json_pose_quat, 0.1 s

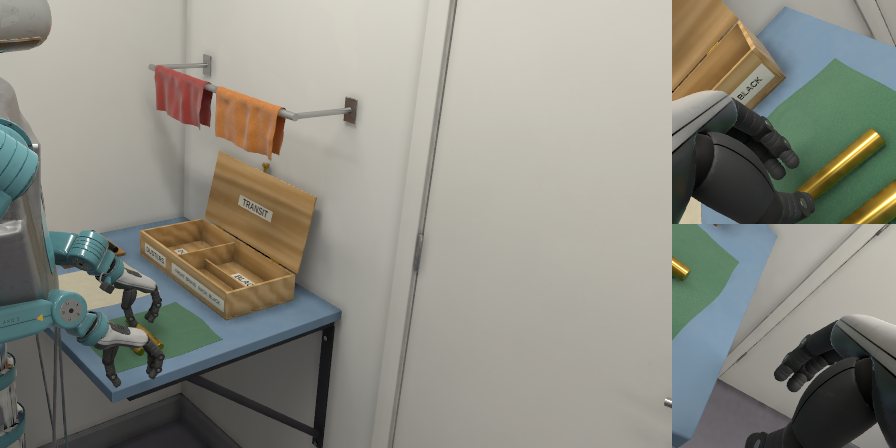R 261 -160 851, 13 -1 -99, 99 1 13, 52, tips 15 14 124, 21 80 126, 4 81 125. L 339 65 846, 5 1 -100, -98 -21 -5, 24, tips 15 -28 124, 21 -66 125, 4 -67 125. Base. Camera -52 -1382 1675, 49 80 -36, 87 -49 9
{"right": {"position": [0.261, -0.160, 0.851], "rotation": [0.049, 0.704, 0.707, 0.044], "gripper": 0.052, "thumb": [0.015, 0.014, 0.124], "index": [0.021, 0.080, 0.126], "middle": [0.004, 0.081, 0.125]}, "left": {"position": [0.339, 0.065, 0.846], "rotation": [0.019, -0.778, 0.628, -0.016], "gripper": 0.024, "thumb": [0.015, -0.028, 0.124], "index": [0.021, -0.066, 0.125], "middle": [0.004, -0.067, 0.125]}, "base": [0.000, 0.000, 0.000]}

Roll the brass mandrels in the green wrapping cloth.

{"right": {"position": [0.262, -0.145, 0.851], "rotation": [0.041, 0.686, 0.726, 0.040], "gripper": 0.042, "thumb": [0.015, 0.017, 0.124], "index": [0.021, 0.077, 0.126], "middle": [0.004, 0.079, 0.125]}, "left": {"position": [0.331, 0.072, 0.850], "rotation": [0.016, -0.775, 0.632, -0.013], "thumb": [0.016, -0.028, 0.124]}, "base": [0.000, 0.000, -0.001]}
